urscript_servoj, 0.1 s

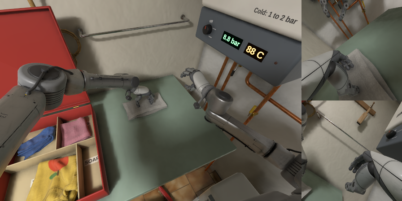R joints 9 49 -25 107 -30 -20 78, 679 -318 182, 75 15 -64, 63 13 77, 39, tips 14 23 134, 25 78 135, 6 79 135, -11 79 131. L joints 84 17 -102 62 124 -26 -36, 705 -99 21, 1 -2 -100, -22 97 -3, 61, tips 12 -12 134, 25 -89 135, 6 -90 135, -12 -90 131. Torso joints 797. Base. Head -12 46. Camera 135 -19 647, 68 -14 -72, -20 -98 0
servoj([0.1644, 0.8499, -0.4279, 1.8589, -0.5223, -0.3536, 1.3616]) # right
rq_move(158) # right
set_thumb([0.014, 0.023, 0.134]) # right
set_index([0.025, 0.078, 0.135]) # right
set_middle([0.006, 0.079, 0.135]) # right
set_ring([-0.011, 0.079, 0.131]) # right
servoj([1.4725, 0.2882, -1.7869, 1.0770, 2.1633, -0.4537, -0.6304]) # left
rq_move(105) # left
set_thumb([0.012, -0.012, 0.134]) # left
set_index([0.025, -0.089, 0.135]) # left
set_middle([0.006, -0.090, 0.135]) # left
set_ring([-0.012, -0.090, 0.131]) # left
set_torso([0.797])
set_base([0.000, 0.000, 0.0000])
set_head([-0.2024, 0.8007])

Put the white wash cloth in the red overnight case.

servoj([0.1670, 0.8489, -0.4290, 1.8543, -0.5212, -0.3519, 1.3615]) # right
servoj([1.4581, 0.2779, -1.7777, 1.0564, 2.1588, -0.4615, -0.6421]) # left
set_ring([-0.012, -0.089, 0.131]) # left
set_base([0.000, 0.000, -0.0001])
